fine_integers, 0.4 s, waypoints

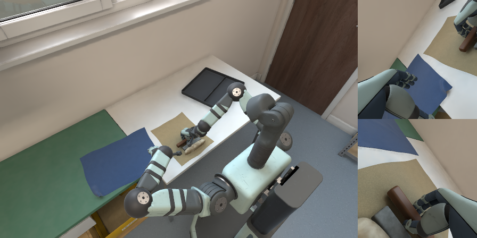R 478 1 797, 1 1 -100, 100 7 1, 18, tips 14 22 105, 19 53 106, 4 52 106, -11 50 103. L 428 231 898, 1 0 -100, -99 15 -1, 81, tips 13 11 103, 18 -89 104, 3 -90 106, -11 -90 102. Base. Camera -92 504 1875, 51 -41 -76, -63 -78 -1
47815,52,79709,21401,22995,131,1822,1407,2160,10522,1856,5287,10622,399,5196,10575,-1093,5036,10258,42766,23097,89812,-20476,23739,-50,8060,1268,1092,10306,1757,-8927,10394,306,-8961,10557,-1077,-9007,10177,0,0,0

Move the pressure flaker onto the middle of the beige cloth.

47284,-124,83334,21451,22947,135,2509,1350,1702,10454,1878,5927,10572,400,5761,10517,-1091,5696,10253,42782,23082,89811,-20477,23739,-55,8036,1265,1108,10342,1748,-8964,10471,310,-8982,10554,-1074,-9027,10171,1,-8,-2
